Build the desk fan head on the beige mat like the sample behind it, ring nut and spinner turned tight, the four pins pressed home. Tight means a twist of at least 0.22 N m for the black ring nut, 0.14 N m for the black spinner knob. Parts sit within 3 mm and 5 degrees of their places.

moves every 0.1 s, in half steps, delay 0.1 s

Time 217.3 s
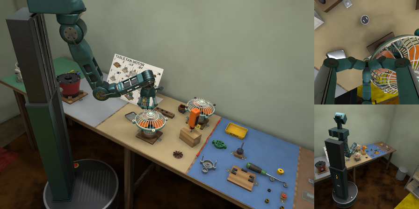C534 R500706537502599489496489401009t500488636i512507635m489506636e437670522

hold
hold
R500502502
hold
R500502500i491494493m510494492
hold
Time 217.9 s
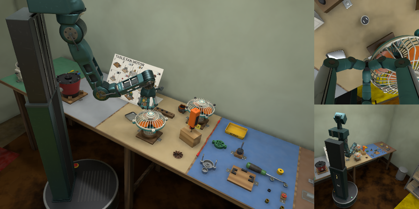C534 R500706537503599489496489401009t500488636i512507635m489506636e437670523

R500504498
hold
R500506500
hold
R502502500
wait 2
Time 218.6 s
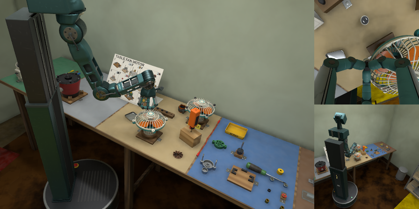C534 R501706537503599489496489401009t500488636i512507635m489506636e437670522

R500504498
hold
hold
R500502500
R501500498
hold
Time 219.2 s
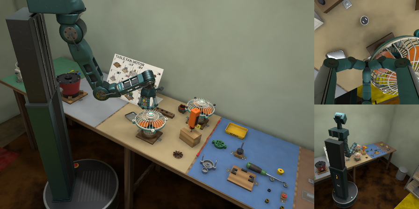C534 R501706537503599489496489401009t500488636i512507635m489506636e437670522

R500502498
R500504498
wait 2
R501502498
R499500496
R499502496
R500504498
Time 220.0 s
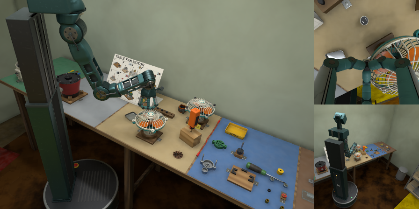C534 R501706536503599489496490401009t500488636i512507635m489506636e437670522

R500504498
R500506498
R499504496
R499502494
R499502496
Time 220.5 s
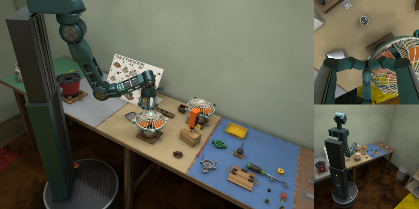C534 R501706536503599489496490401009t500488636i512507635m489506636e437670522

R500502498
hold
R500504498
hold
R499504496
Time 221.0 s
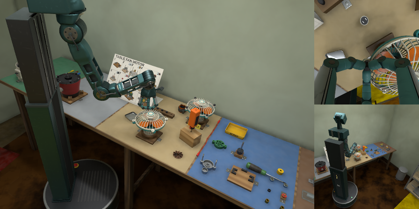C534 R501706536503599489497490401009t500488636i512507635m489506636e437670522

R497500495
R497502497
R500504498
hold
R500504498
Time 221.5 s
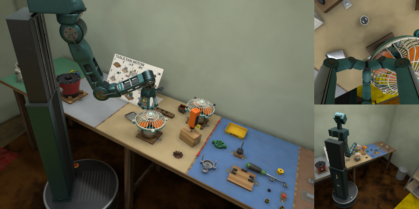C534 R501706536503599489497489401009t500488636i512507635m489506636e437670522

hold
R499502496i491494494m509493492
R497500497
R498502499
hold
R498504499
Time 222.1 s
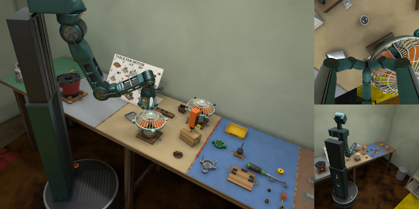C534 R501706537503599489497489401009t500488636i512507636m489506636e437670522

R500506498
hold
R495502497
R493502496
R494500493
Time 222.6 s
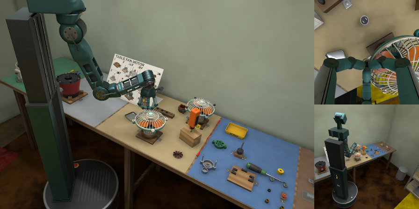C534 R500706537503599489497489401009t500488636i512507636m489506636e437670522

R493498496i491494494m509493492
R496500499i492494494m509493492
R498504500i491494494m509493492
R500506500i491494494m509493492
Ri491494494m509493492
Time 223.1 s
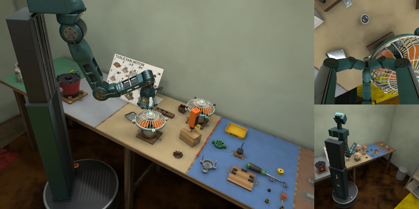C534 R500705536503599489497489401009t500488636i512507636m489506636e436670522

R500506500i492494494m509493492
R498504499i492494494m509493492
R496502501i492494493m509493492
R498502499502500501500i491493493m509493492
R498500500i491493493m509493492
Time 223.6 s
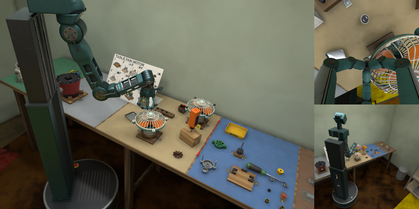C534 R500706537503599489497489401009t500488636i512507636m489506636e436670522

R497498503i492493494m509493492
R497500503i491493493m509493492
R498504500i491493493m509493492
R500506500i491493493m509493492
Ri491493493m509493492
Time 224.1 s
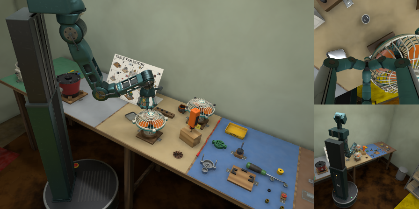C534 R500705537503599490497490401009t500488636i512507636m489506636e436670522

R500506500i492493493m509493492
Ri491493493m509493492
Ri492493493m509493492
Ri492493493m509493492
R500500500500500500500t500504497i494495495m507495494 B500500500
Rt500501499i498498498m503498498
Rt500499500i501500500m499500500
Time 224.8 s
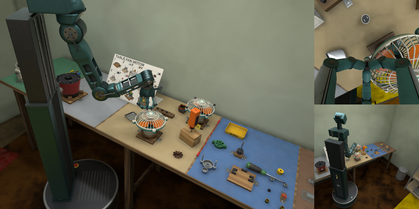C534 R499705537504599489497489401009t500488636i512507636m489506636e436670522

Rt500499500i501501500m499501500
Rt500498500i502501500m498501500
R502500500t500497500i502501500m498501500
Ri502501500m498501500
Ri502501501
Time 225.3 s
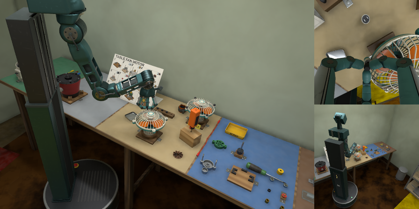C534 R500705537503599490497490401015t500484636i514508635m486508636e436670522

Rt500503500i499499501m502499500
R499494496498500500500t500505500i497498501m504498500
R498488492496502501500t500505500i496498500
R501490494496502499500t500505500i496497500m504498500
Rt500501499i497498498m502499498
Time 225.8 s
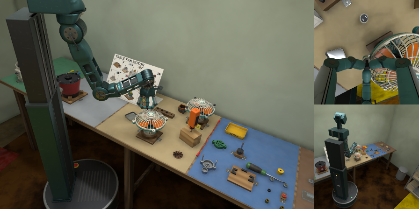C534 R500704536503599488496488401010t500488637i512507637m488507637e436670522

Rt500503496i495497495m506497495
Rt500505495i491495492m509495492
Rt500506495
hold
hold
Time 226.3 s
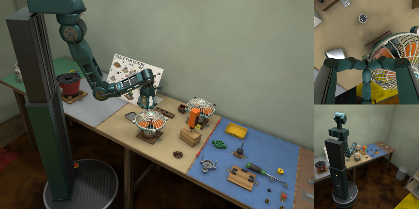C534 R500704536503599487496487401008t500489636i511507636m489507636e436670523

Rt500506496
hold
R498500500
R498502499
hold
R501502498
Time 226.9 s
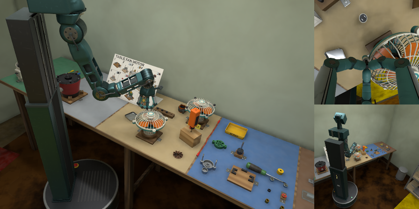C534 R499704536503599487496487401008t500489636i511507636m489506636e436670522

R502502500
R502502501
hold
hold
hold
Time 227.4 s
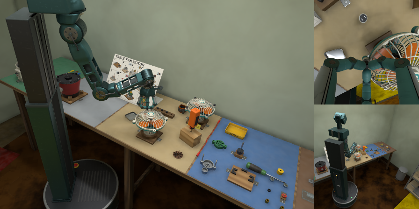C534 R500704536503599487496487401008t500489636i511507636m489507636e436670523

Rt500503498i496497497m505497497
Rt500500499i499500500m501500500
Rt500499500i501500500m499500500
R500502500t500498500i502501500m498501500
Rt500497500i503502500m497502500
Rt500496500i504502500
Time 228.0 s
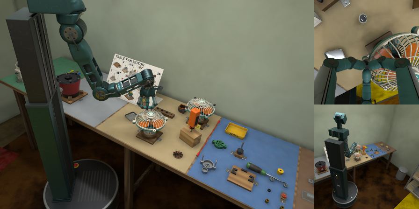C534 R500705536503599487496487401010t500488636i512507636m488507636e436670523

hold
Rt500498500i503502501
R502498500t500505501i497498501m504498500
R500496498t500505501i497498501
R500496498i496498500m504498500
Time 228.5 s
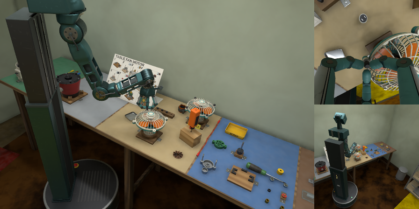C534 R500704536504599487496487401012t500486636i513508636m487507636e436670523

Rt500505500i496498500m504498500
Rt500505500i496498500m504498500
Rt500500499i499500500m501500500
Rt500502497i497498497m504498497
Rt500503497i497498497
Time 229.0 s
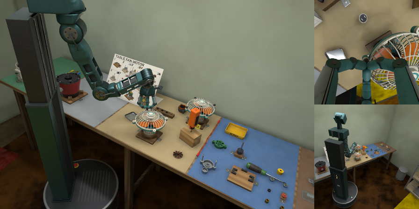C534 R500704536503599487496487401003t500490637i509505636m491505636e436670523

Rt500505498i495497497m505497497
Rt500500501i500500501m500500501
Rt500503501i497499502m503498501
hold
Rt500502500i498499500m502499500
Rt500505497i495497496m506497496
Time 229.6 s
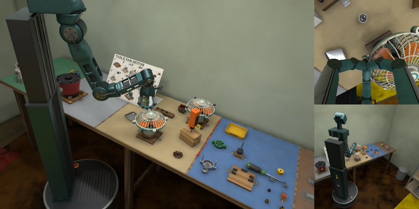C534 R500704536503599487496487401000t500492638i507504637m493504638e436670522

R500502500t500504497i496498497m504497497
R500506500
R500512500
R500518500
R500522498t500506496i493496495m508496494
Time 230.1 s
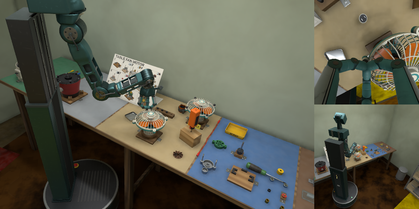C534 R500704536504599487496487401000t500493637i507504637m493504637e436670522

R500526498t500509495i489494492m511494492
R500528498m511493492
R500532498
R499534496t500508496
R499536496
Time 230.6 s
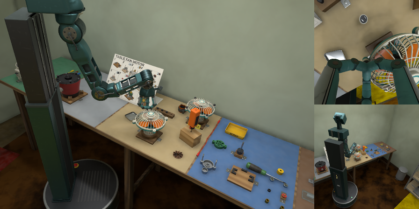C534 R500705536505599488496488401000t500494635i506504635m494504635e436670522

hold
hold
R499520496499500502500t500507497i490494494m511494494
R499502496t500501499i496498497m505497497
R499476496500500498500t500492501i505503500m495503500
R500450500502500491500t500486501i511507501m489507501
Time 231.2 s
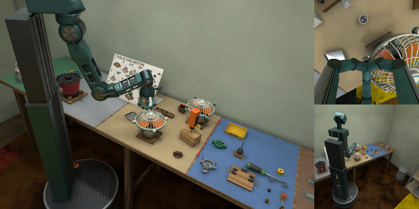C534 R500705536505599488496488401000t500493635i506504635m494504635e435670522

R511436512510504483500t500488502i511506502
R525446527517506476500t500493501m492504502
R543474541522506472500
R558502554522504472500
R567526560521506477500
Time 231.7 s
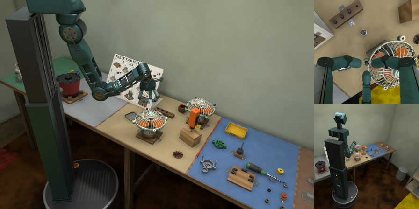C534 R505693541521598498492500400024t500479637i518510636m482510637e435670522

R570540564518508481500
R568552562514510491500
R565558561508512500500
R562568555503514512500
R557574550499516521500
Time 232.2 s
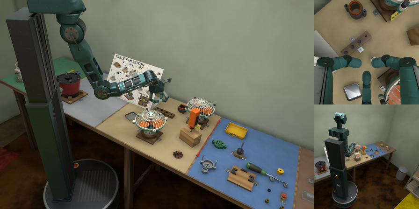C534 R523704557532594509485515402025t500479637i518510636m482510637e439669525

R546574541496516528500
R536570531495514530500
R523560519494512528500
R513548511495510524500
R505536505496508517500
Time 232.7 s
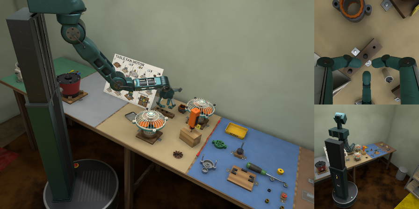C534 R533722567510600503470505405025t500479637i518510636m482510637e458658533

R502524501496506511500
R500512500
hold
R500500500500500500500
R500500500
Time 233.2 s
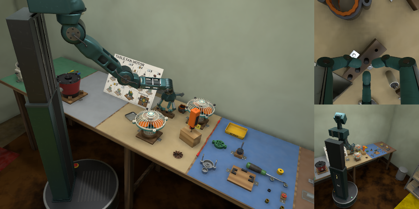C534 R534728567500600500465500406025t500479637i518510636m482510637e466651535

hold
hold
R500508500
R498516500
R498522500
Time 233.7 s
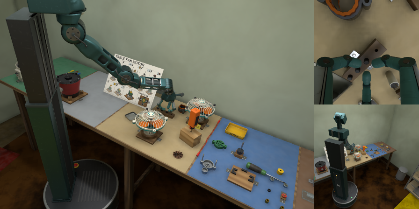C534 R534728567500600500465500406025t500479637i518510636m482510637e466651536

R500522500t500504500i498499500m503498500
R500518500t500506500i496498500m505497500
R500514500i496497500
Rt500504500i496497500m505497500
Rt500504500i496497500m505497500
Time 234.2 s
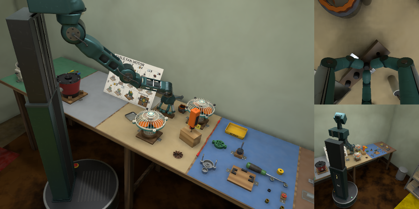C534 R533733567500600500465500406016t500484637i515509637m486508637e469648536

Rt500504500i496497500m505497500
Rt500500499i499499499m501499499
Rt500502497i495497496m505497496
Rt500505495i492495493m508495493
R500500500t500507495i490494492m510494492
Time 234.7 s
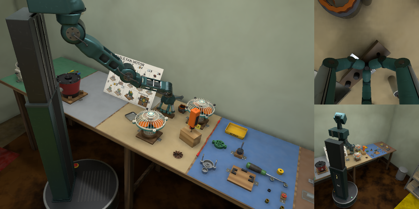C534 R533733567500600500465500406010t500486636i512507637m489506637e469647536

R500486500
R500468500
R503456495503504493500
R507452488505510486500
R513454474508518482500
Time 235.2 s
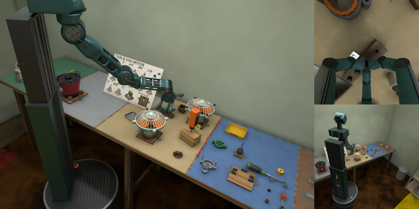C534 R534728567502600500464501407009t500487635i511507636m490506636e465652535

R520454464511524477500
R520456454511528475500
R521456448511530475500
R517456441510532479500
R513456433509534484500
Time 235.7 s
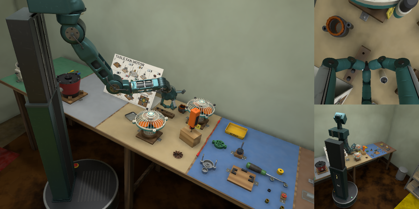C534 R539716558523597507447518417009t500487635i511507636m490506636e451663528

R506456429508536490500
R497458425507536496500
R489460425506536507500
R483464426503536514500
R480468433503534520500
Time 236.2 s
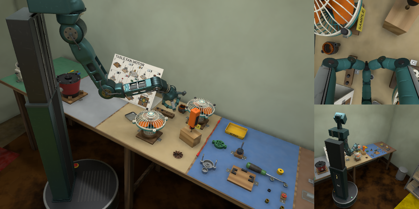C534 R540705539530595505425527439009t500487635i511507636m490506636e444667523

R476474440502532524500
R473478445500530527500
R470484450500528527500
R472492457500524525500
R476502467501518522500
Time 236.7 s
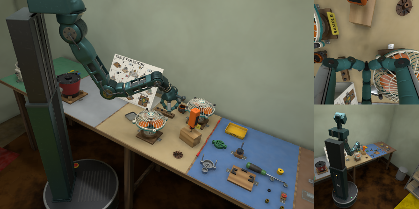C534 R533698523511599500407511464009t500487635i511507636m490506636e448665519

R483518481499510515500
R494524493499504506500
R498520500
hold
hold
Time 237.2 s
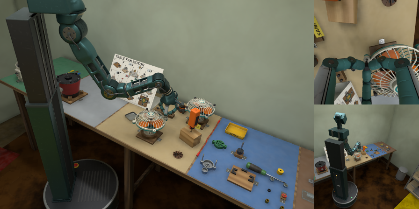C534 R529702518500600500404500472009t500487635i511507636m490506636e449664518

hold
R500504500
R500508498
R500512498
R500512500
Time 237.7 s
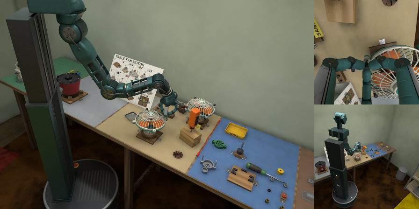C534 R529703518500600500404500472009t500487635i511507636m490506636e449665518

R500510500
R500508500
R500506500
hold
R500502500
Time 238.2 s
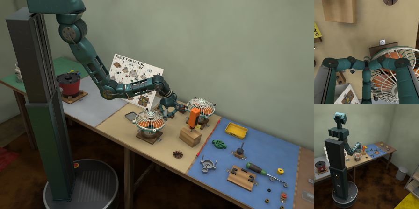C534 R529705518500600500404500472009t500487635i511507636m490506636e448665518

Rt500506497i491494493m509494492
Rt500504498i493495495m507495495
Rt500501499i498498498m503498498
Rt500499500i501500500m499500500
Rt500499500i501501500m499501500
Rt500498500i502501500m498501500
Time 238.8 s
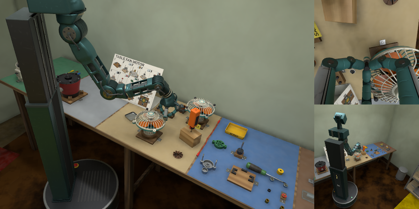C534 R529705518500600500404500472011t500486636i513507636m489507636e448665518

Rt500498500i502501500m498501500
hold
hold
Rt500503500i498499500m502499500
R500494500t500505500i496498500m504498500
R500490502m504498500
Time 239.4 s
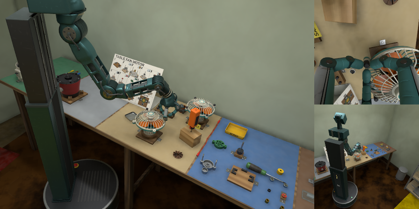C534 R529705518500600500404500472015t500484636i514508636m487507636e448665518

Rt500504500i496498500m504498500
Rt500504500i496498500m504498500
Rt500504501i496498500m504498500
Rt500504501i496498500m504497500
Rt500504500i496497500
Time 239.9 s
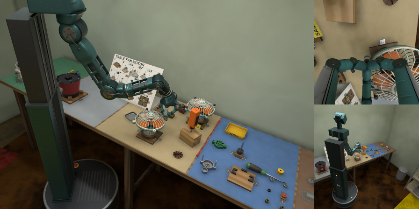C534 R529704518500600500404500472001t500491636i508505636m493504637e448665518

Rt500502498i497499498m503498497
Rt500504497i496498497m505497496
R500506500
R500512500
R498516500
R498520500t500506496i493496495m509495494
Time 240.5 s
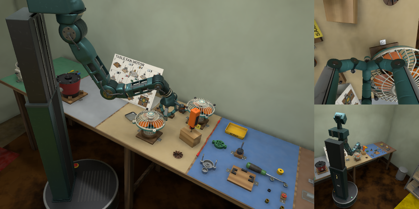C534 R529704518501600500404501472000t500492637i507504637m493504637e448665518

R498526500t500509494i489494492m513493491
R498530500t500509494i489494492m513493491
R498534499
R498536499
hold
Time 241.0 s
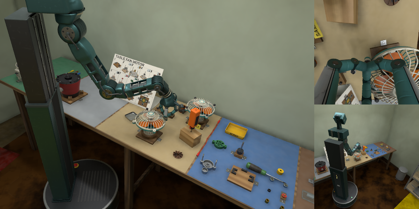C534 R529705519502600500404502472000t500494635i506504635m494504635e448665518

hold
R498520499
R498502499t500503498i495497496m506496496
R498476499t500493500i505503499m496502499
R500450502500498500500t500486501i511506501m489507501
